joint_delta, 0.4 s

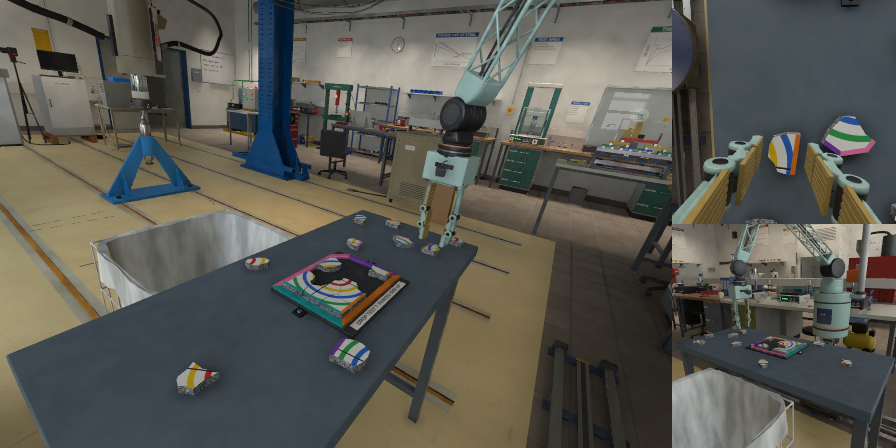R joints 25 46 111 1 23 -108, 683 -302 912, 0 1 -100, 99 -13 0, 55. Torso joints 223. Camera 423 563 1258, 54 -75 -37, -78 -62 9

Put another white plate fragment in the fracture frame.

R497509502494488509500
